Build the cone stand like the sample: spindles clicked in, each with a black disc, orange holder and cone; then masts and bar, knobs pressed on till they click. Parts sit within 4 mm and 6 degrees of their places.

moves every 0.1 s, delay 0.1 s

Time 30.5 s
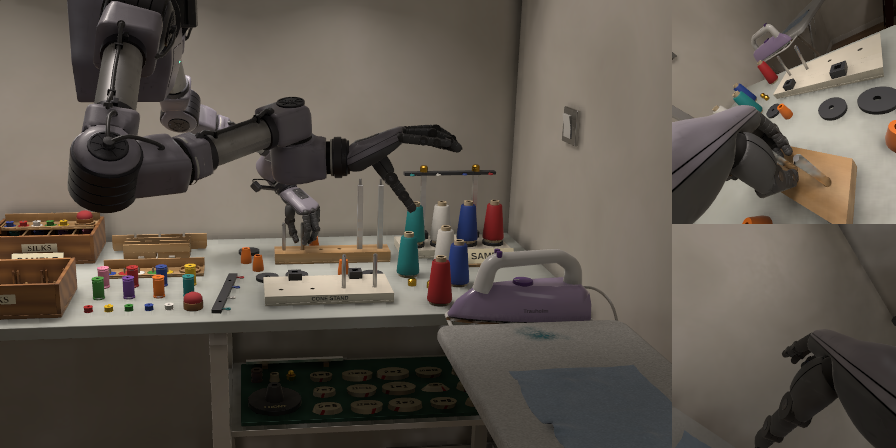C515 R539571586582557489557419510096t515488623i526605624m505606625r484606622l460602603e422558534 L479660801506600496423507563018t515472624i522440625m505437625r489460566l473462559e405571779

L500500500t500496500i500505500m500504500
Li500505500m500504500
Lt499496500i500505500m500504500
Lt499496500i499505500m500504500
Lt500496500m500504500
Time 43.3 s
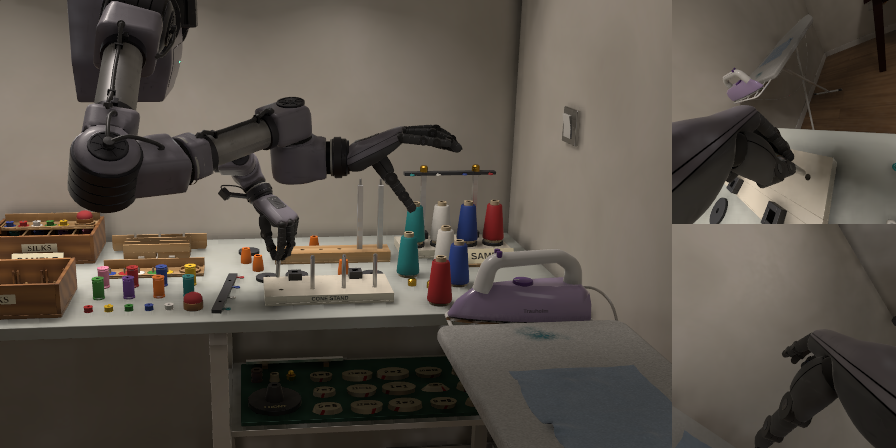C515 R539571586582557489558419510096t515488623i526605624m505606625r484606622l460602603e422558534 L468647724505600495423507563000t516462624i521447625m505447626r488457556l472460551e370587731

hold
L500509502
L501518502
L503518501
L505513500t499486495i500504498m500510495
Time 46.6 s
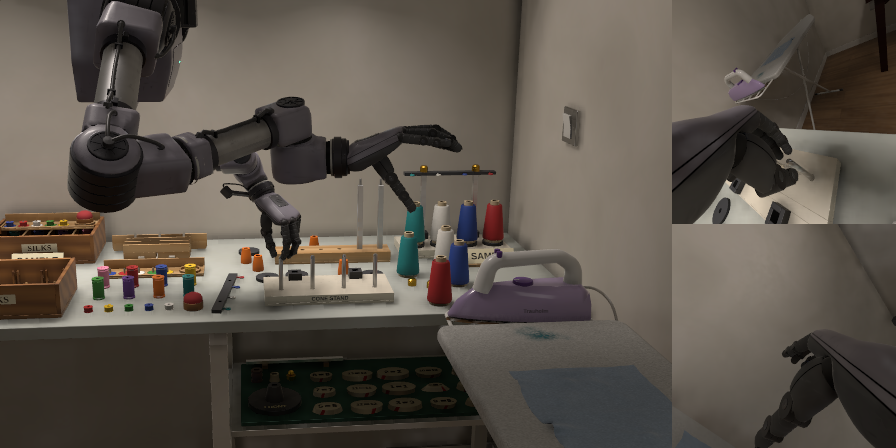C515 R539571586582557489558419510096t515488623i526605624m505606625r484606622l460602603e422558534 L469645725505600495422507562024t515473624i522435625m505433625r488458560l472460554e370587734

L506502548500493501500t500512500i501488500m500491501r500501504l500501504
L504509552501492501500t500512500i501489500m500490500r500501503l500501503
L500511552501492500500t500512500i501489500m500489500r500501502
L497511552501492500500t500512500i501489500m500489500
L495511552501492501500t500511500i501489500m500489500
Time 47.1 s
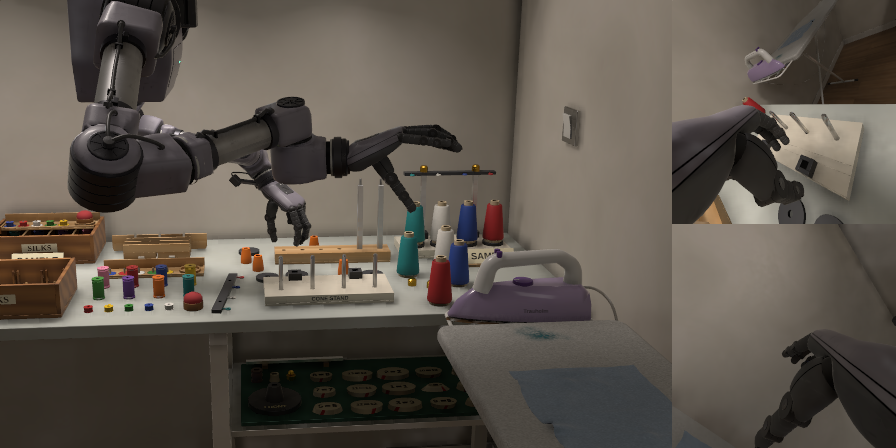C515 R539571586582557490558419510096t515488623i526605624m505606625r484606622l460602603e422558534 L471645753504600497414505551062t515492624i524415626m505415625r489460566l473462559e373571768

L492511551501492501500t500507500
L488511551501492500500t500503500
L484512551501492500500
L482513550501492501500
L480513547500492501500
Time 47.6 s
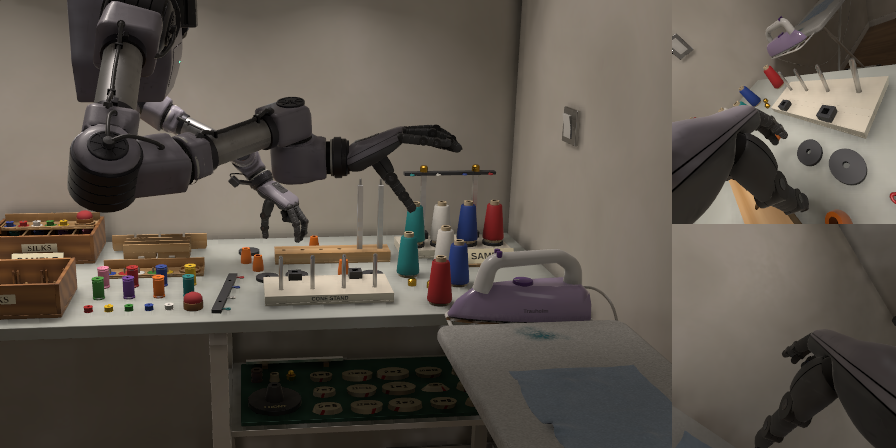C515 R539571586582557490558419510096t515488623i526605624m505606625r484606622l460602603e422558534 L465651781503600498407504537079t515500624i525406626m505406625r489460566l473462559e376557783

L477512546501492501500
L474512545501492501500
L472513543500493501500
L471513540500493501500
L472513536501493501500
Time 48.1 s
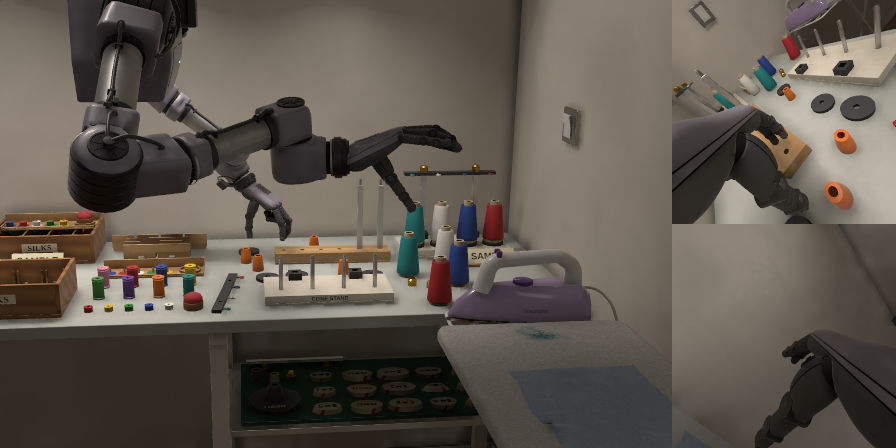C515 R539571586582557490558419510096t515488623i526605624m505606625r484606622l460602603e422558534 L454658803502600499403502525079t515500624i525406626m505406625r489460566l473462559e380550789

L476512528500495501500
L480511521500496501500
L488510512
L494509505500499500500
L498505501
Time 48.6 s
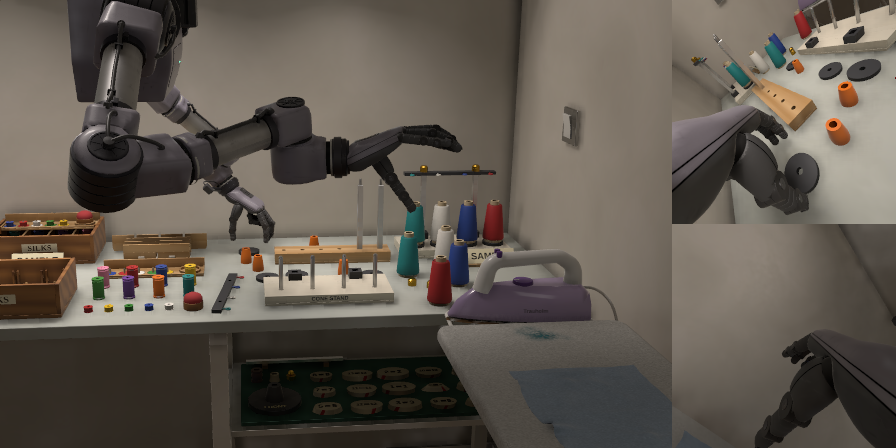C515 R539571586582557489558419510096t515488623i526605624m505606625r484606622l460602603e422558534 L442664817501600500401501516079t515500624i525406626m505406625r489460566l473462559e383554788

hold
L500500500
hold
hold
L500506499
L500512497
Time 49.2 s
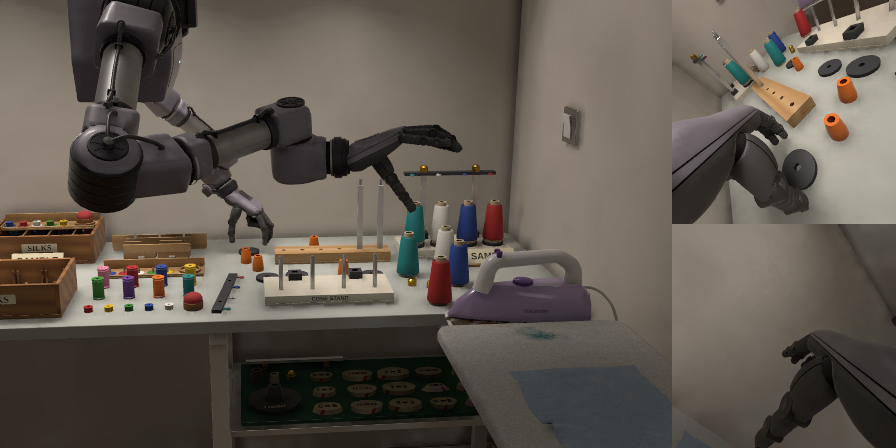C515 R539571586582557489558419510096t515488623i526605624m505606625r484606622l460602603e422558534 L442665818501600500401501516079t515500624i525406626m505406625r489460566l473462559e383555787

L500515497
L500514499
L500510500
L500506499
hold
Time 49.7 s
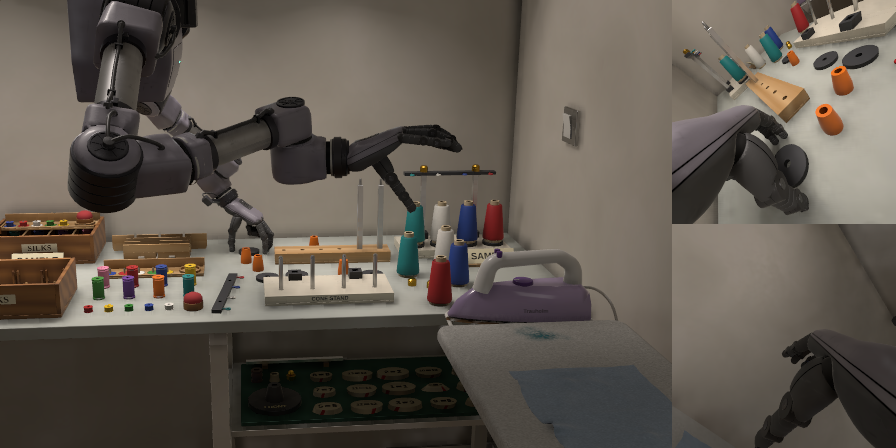C515 R539571586582557489558419510096t515488623i526605624m505606625r484606622l460602603e422558534 L442672817501600500401501516079t515500624i525406626m505406625r489460566l473462559e385562783

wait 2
Lt500497500i500503500m500504500
L500502500t500495500i500504500m500505500
hold
L499502499t499494500i500504500m500505500
Lt499494500i500504500m500505500
L499502499t499493501i500504500m500505501
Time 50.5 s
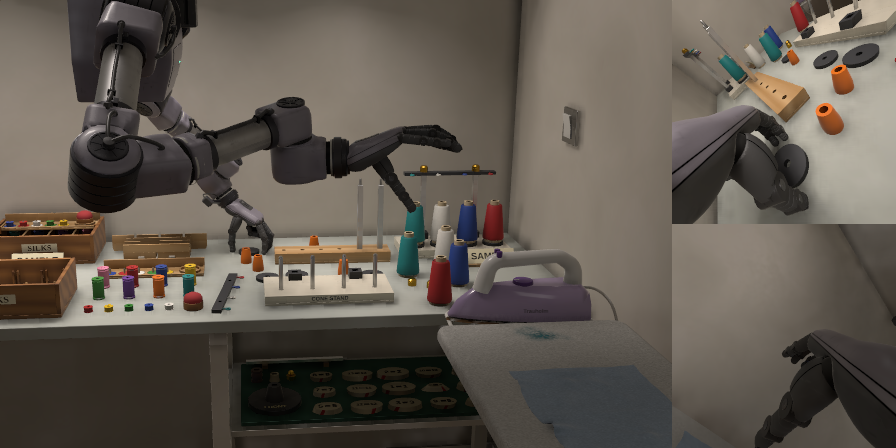C515 R539571586582557489558419510096t515488623i526605624m505606625r484606622l460602603e422558534 L442672817501600500401501516074t515499624i524411626m505410625r489460566l473462559e385562783

L499502499500500500500i500504500m500505501
Lt500493500i500505500m500505500
Lt500495500i500504500
Li500505500m500505500
L500502499t500494500i500505500m500505500
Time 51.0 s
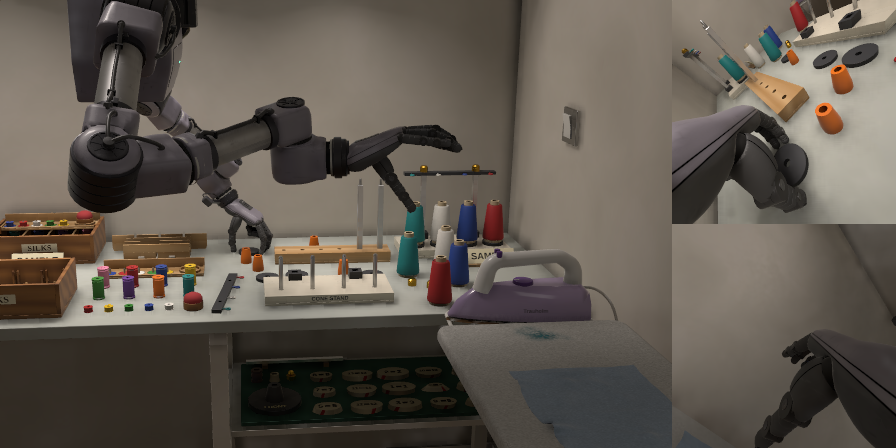C515 R539571586582557489558419510096t515488623i526605624m505606625r484606622l460602603e422558534 L442672817501600500401501516065t515496624i524416626m505415625r489460566l473462559e385562783

Lm500505500
Lt500494500i500505500m500505500
Lt500494500i500505500m500505500
L500498498t500494500m500505500
L501492497t500494500i500505500m500505500
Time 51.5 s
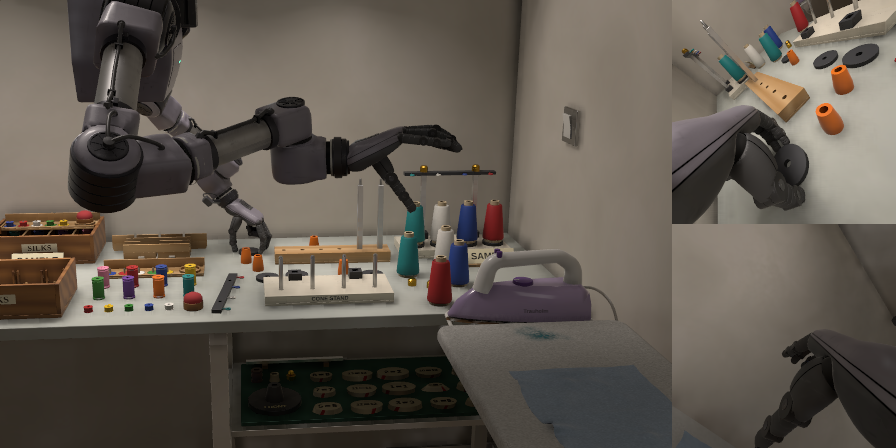C515 R539571586582557489557419510096t515488623i526605624m505606625r484606622l460602603e422558534 L442672816501600500401501516053t515491624i523422626m505423625r489460566l473462559e385561783

L506485493500501500500t500499500i499505500m500501500
L512480488500503500500t500499500i500501500
L519478478500504500500t501494500i500502499m500502499
L524478469500506500500t501488500i500503499m500504499r500500497l500500498
L527479461500507500500t501486499i500505499m500505499
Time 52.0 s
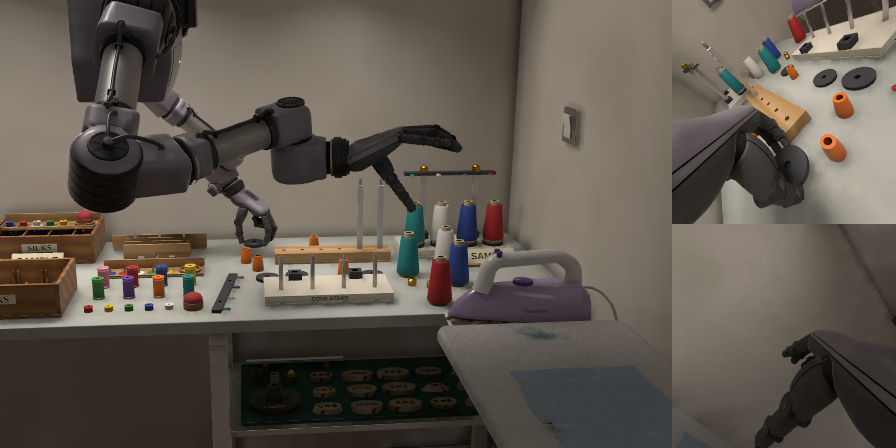C515 R539571586582557489557419510096t515488623i526605624m505606625r484606622l460602603e422558534 L449661807501600500402501522051t515490624i523424625m505424625r489460565l473462559e380552788

L529480457500507500500m500505499r500500497l500500497
L527482456500507499500t501487499i499507500m500507499r500500497
L526484454500508499500l500500498
L523486452500508500500r500500497l500500498
L520487451500508500500
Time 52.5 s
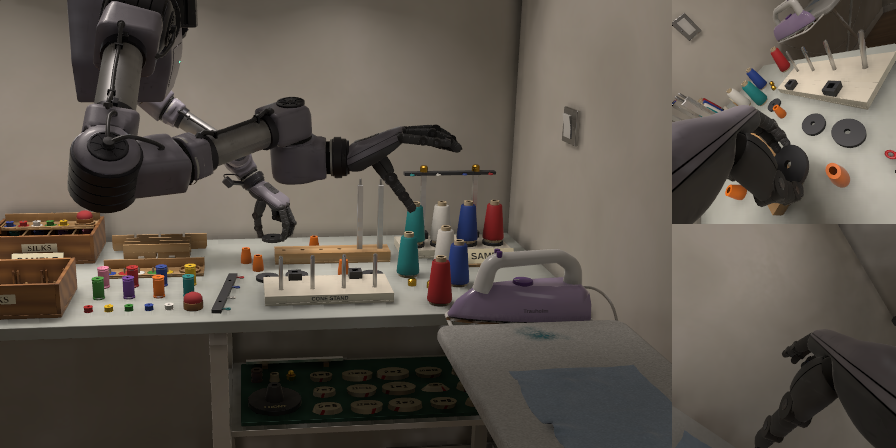C515 R539571586582557489557419510096t515488623i526605624m505606625r484606622l460602603e422559534 L463652783501600500407500536049t515488624i523424626m505424625r489460561l473462555e375557783

L517487450500508500500i500506499r500499497l500500498
L515488448499509499500
L512489449499508499500t500488499r500499498l500499498
L509489448500508500500
L507489446500508500500r500499498l500499498
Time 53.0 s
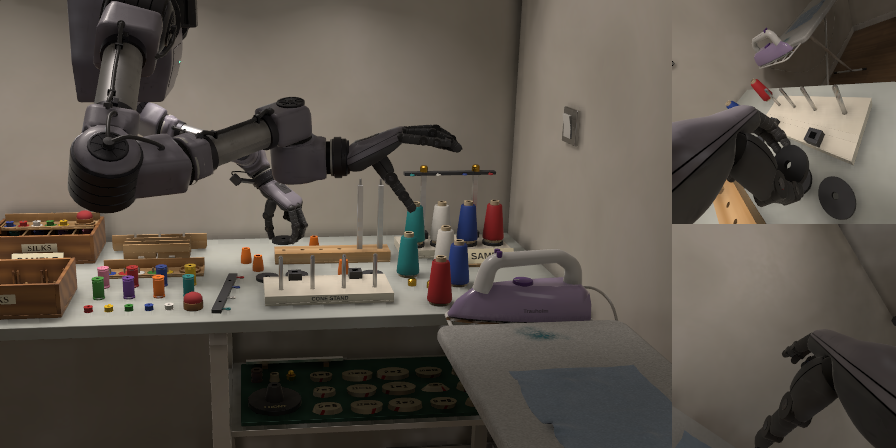C515 R539571586582557489557419510096t515488623i526605624m505606625r484606622l460602603e422559534 L470646758501600500412501548049t515489624i523424626m505424625r488459558l473462553e373569771

L504490446500509500500
L501491448499508500500
L499493451499507500500r500499500l500499499
L498496460500506500500
L497499469500505501500
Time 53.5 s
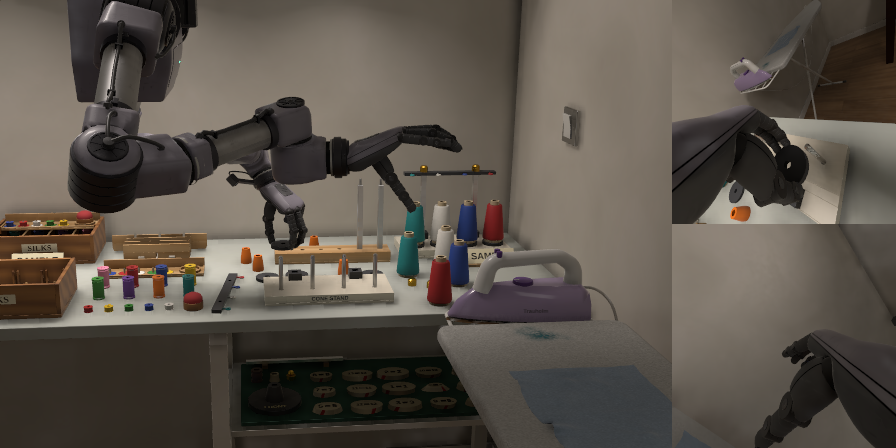C515 R539571586582557489557419510096t515488623i526605624m505606625r484606622l460602603e422559534 L470641730501600500420501560049t514489624i523424626m505424625r488457556l472460551e372586741

L498503481
L499506490499501500500
hold
hold
L500500500
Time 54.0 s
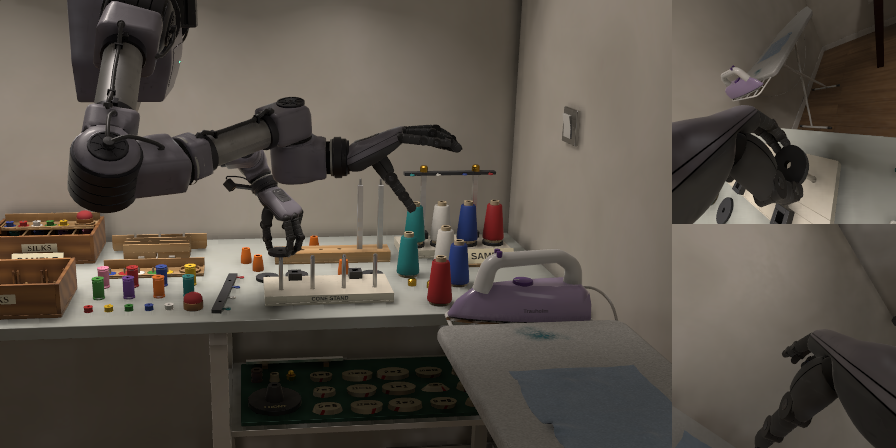C515 R539571586582557489558419510096t515488623i526605624m505606625r484606622l460602603e422558534 L470643723501600499422501563049t514489624i523424626m505424625r488457556l472460551e373589727

hold
hold
Lt502487499
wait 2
L500502501
L500504501
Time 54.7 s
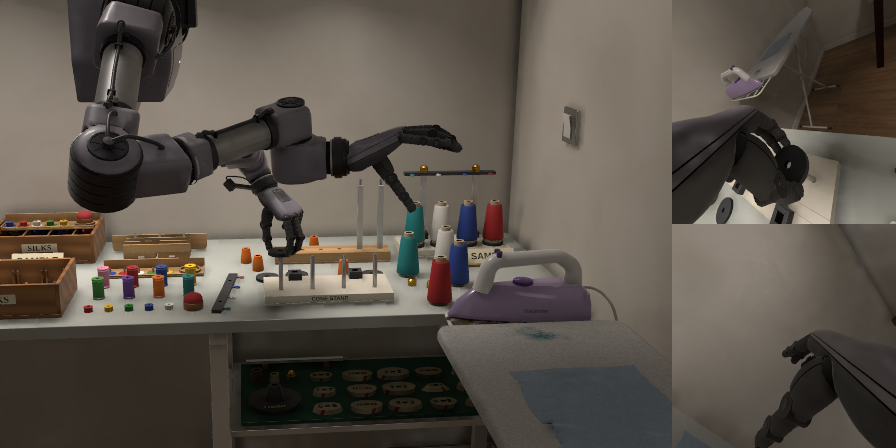C515 R539571586582557489558419510096t515488623i526605624m505606625r484606622l460602603e422558534 L470643723501600499422501563049t515489624i523424626m505424625r488457556l472460551e373589727

L500505501
L500507500
L500513500
L500520500
L500528500
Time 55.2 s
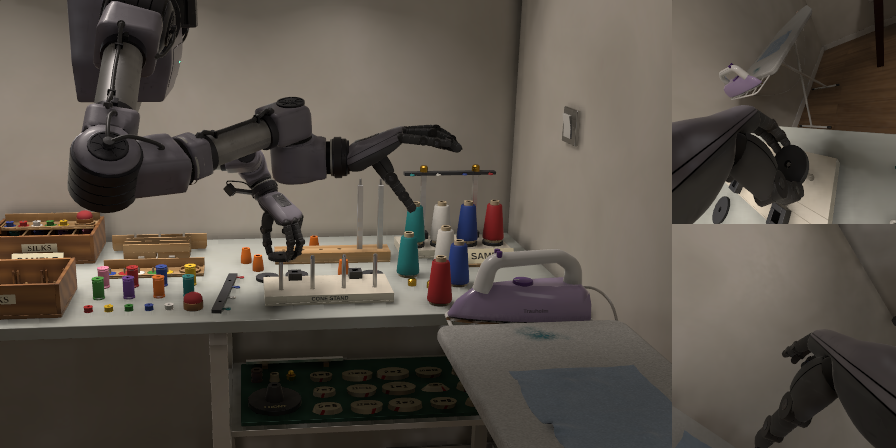C515 R539571586582557489558419510096t515488623i526605624m505606625r484606622l460602603e422558534 L470648723501600499422501563049t515489624i523424626m505424625r488457556l472460551e374590726

L500533500
L500531500
L500524500
L500516500
L500511500
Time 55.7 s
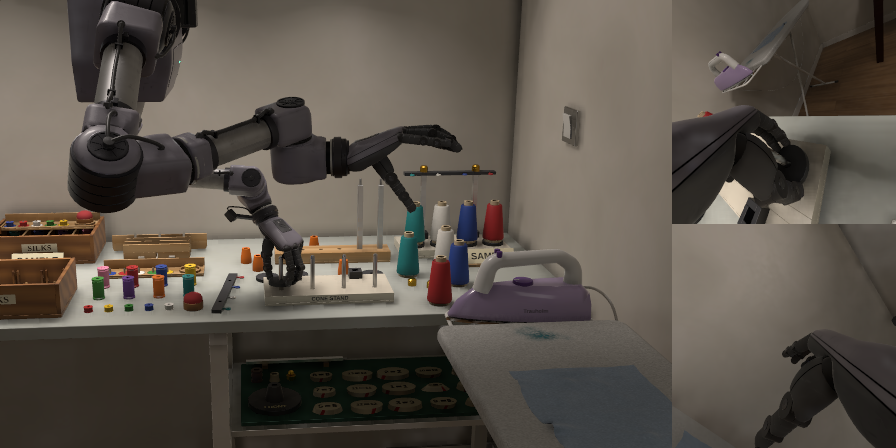C515 R539571586582557489558419510096t515488623i526605624m505606625r484606622l460602603e422558534 L470662723501600499422501563049t515489624i523424626m505424625r488457556l472460551e377591724

L500505500
hold
hold
hold
Lt500488499
hold
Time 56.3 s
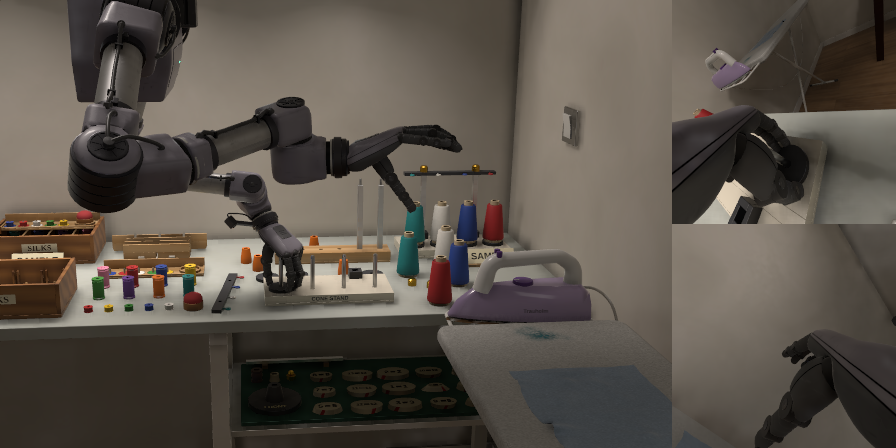C515 R539571586582557489558419510096t515488623i526605624m505606625r484606622l460602603e422558534 L470665723501600499422501563049t515489624i523424626m505424625r488457556l472460551e378592724

hold
Lt500494499i500503499m500503499
L500499500t501500500i500500501m500501500
Lt501500500i500499500m500499500
L500497500t501500500i500499500
L500491500t500501500i500499499m500499500
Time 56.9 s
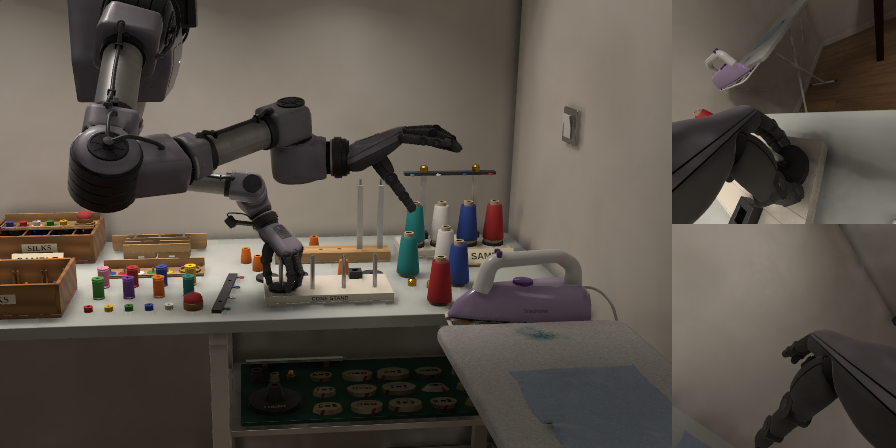C515 R539571586582557489558419510096t515488623i526605624m505606625r484606622l460602603e422558534 L470664723501600499422501563052t515490624i523423626m505423626r488457556l472460551e377592724

L500484500i500499500m500499500
L500474501t500505500i500495500m500494500
L499466502t500507500i501490500m500489500r500502504l500501504
L497460509t500505500r500503506
L495460518t500501500r500503507l500501505
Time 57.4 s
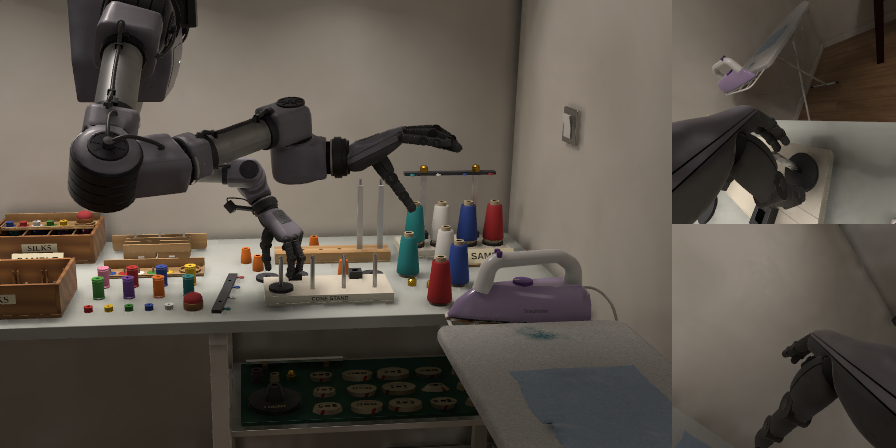C515 R539571586582557489558419510096t515488623i526605624m505606625r484606622l460602603e422558534 L469651724501600499422501563065t515495624i524416626m505415626r488458558l472461553e373589728

L490472532500501500500t500498500r500501506l500501504
L487487543l500501504
L485497549l500501503
L485503548r500500501
L486514545
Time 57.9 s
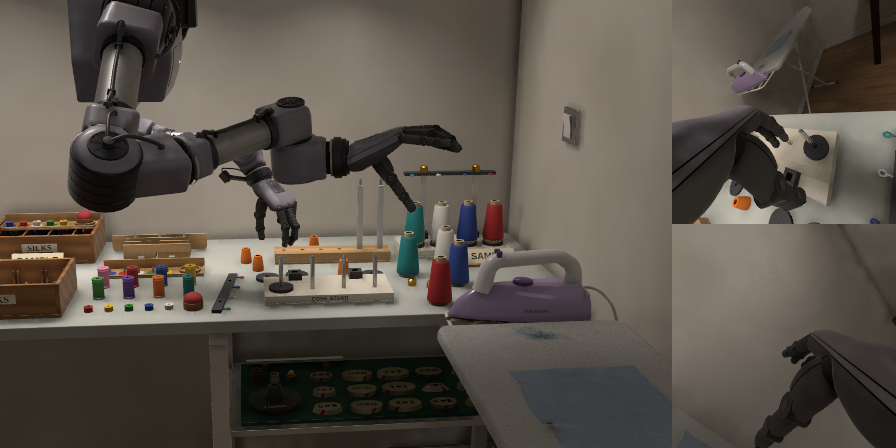C515 R539571586582557490558419510096t515488623i526605624m505606625r484606622l460602603e422558534 L464641741501600499423501563067t515495624i524412625m505412626r489460565l473462558e368575759

L488524541
L491534529
L494540520501500500500
L497537509
L499529503
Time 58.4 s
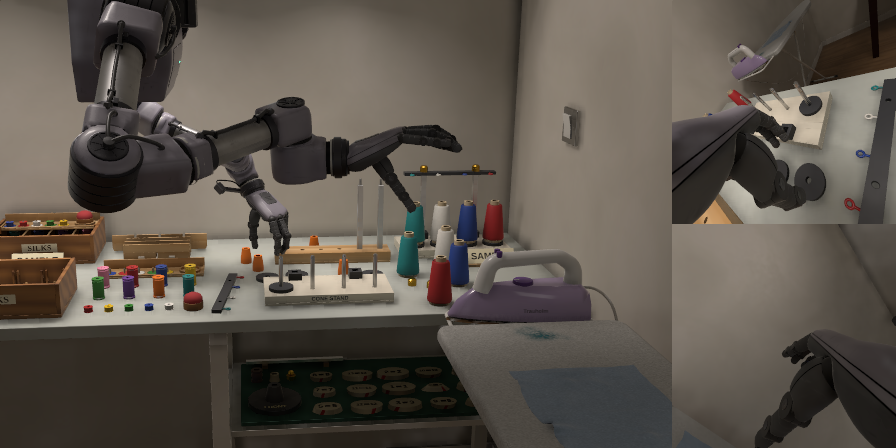C515 R539571586582557489558419510096t515488623i526605624m505606625r484606622l460602603e422558534 L459655760501600499423501563067t515494624i524412625m505412626r489460566l473462559e371567772

L499521501
L499513500
L500506500
hold
hold
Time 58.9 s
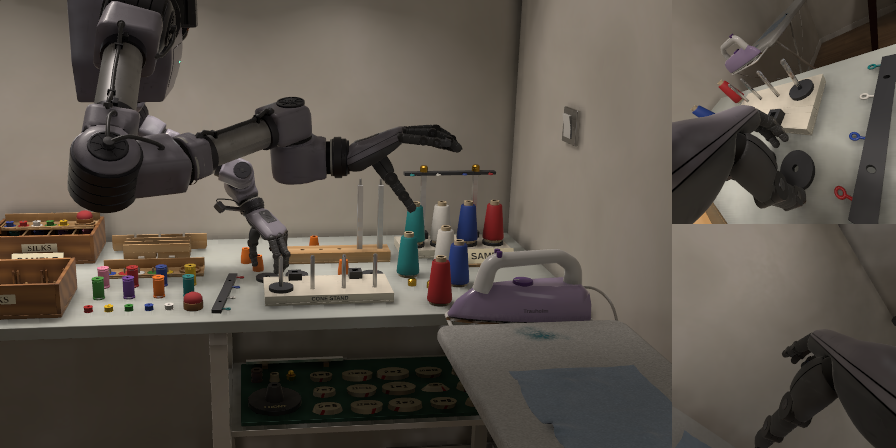C515 R539571586582557489557419510096t515488623i526605624m505606625r484606622l460602603e422558534 L458666761501600500423501563067t515494624i524412625m505412626r489460566l473462559e374574765

hold
hold
L500505500
L500510500499500500500
L500512500
L500512501
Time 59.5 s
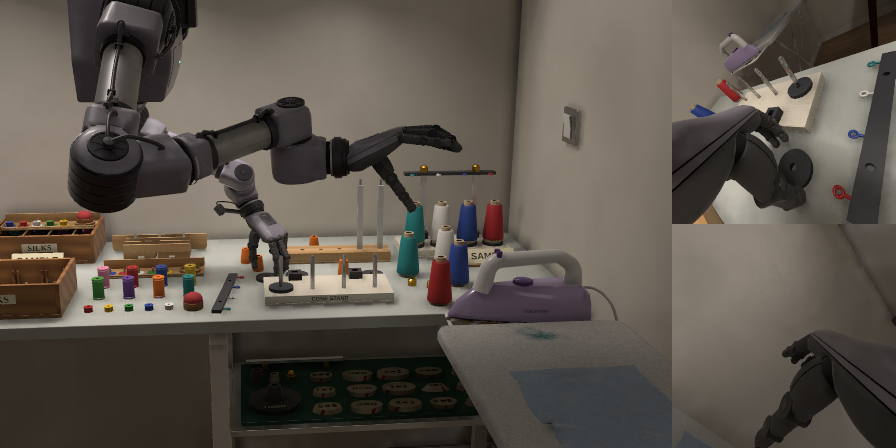C515 R539571586582557489558419510096t515488623i526605624m505606625r484606622l460602603e422558534 L458668761501600499423501563067t515494624i524412625m505412626r489460566l473462559e375576764

L500509500
L500505499
hold
hold
hold
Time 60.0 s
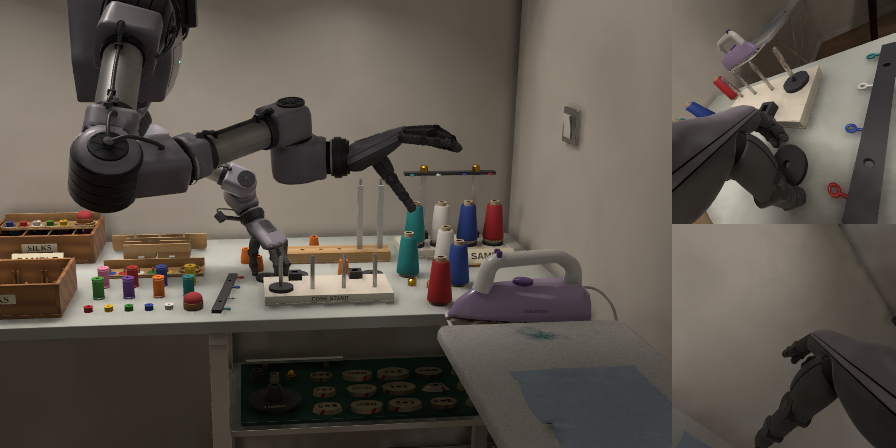C515 R539571586582557489558419510096t515488623i526605624m505606625r484606622l460602603e422558534 L458672761501600499423501563067t515494624i524412625m505412626r489460566l473462559e376578762

L501500500t500496500i500503500m500504500
Lt500495500i500505500m500505500
Lt500495500m500505500
L499500500t500495500i500505500m500505500
Lt500495500i500505500m500505500
Li500505500m500506500
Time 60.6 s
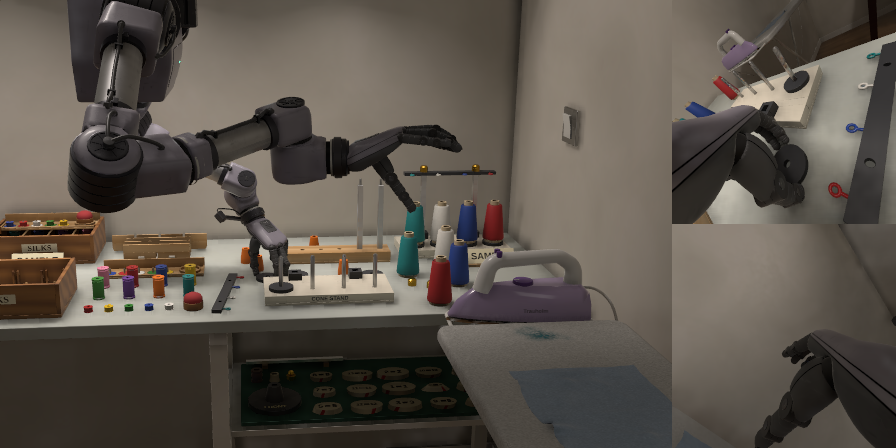C515 R539571586582557489558419510096t515488623i526605624m505606625r484606622l460602603e422558534 L458672761501600499423501563057t515490624i524418625m505417626r489460566l473462559e376578762

Lt500496500i500505500m500506500
Lt500501500i500505500m500500499
Lt500499500i500501500m500501499
L500500500t500494500i500501500m500503499
L500496500t501489499i500503499m500506499r500500498l500500498
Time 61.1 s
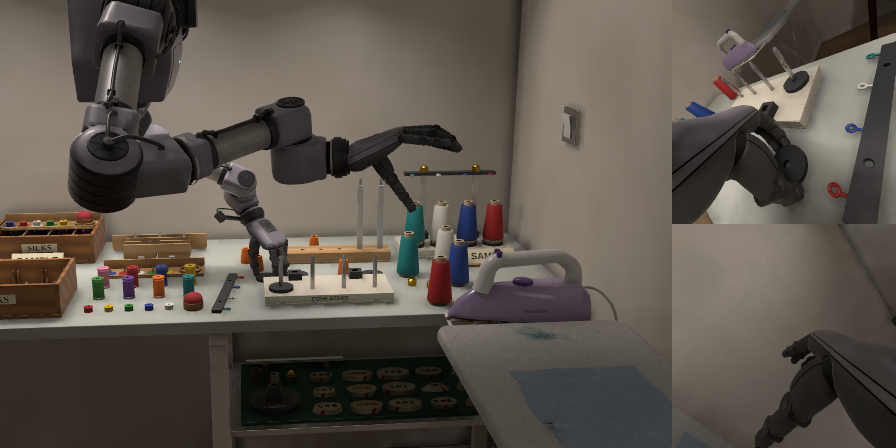C515 R539571586582557489558419510096t515488623i526605624m505606625r484606622l460602603e422558534 L458672761501600499423501563052t515489624i523423626m505421625r489460566l473462559e376578762

L501490499t501486499i500505499m500507499r500500497
L502481498t501488499l500500497
L504473496t501488499i500506500m500507499r500500497
L508464491r500500497l500500498
L514460484l500500498
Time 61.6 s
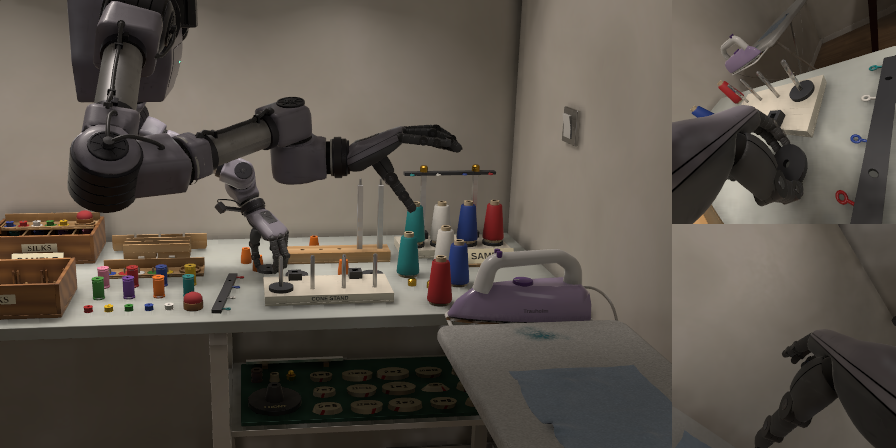C515 R539571586582557490558419510096t515488623i526605624m505606625r484606622l460602603e422558534 L460662759501600499423501563049t515487624i523423625m505422625r489460562l473462556e373572767

L521462475r500500497l500500498
L527467467
L532474461r500499497l500499498
L534481460
L534486461
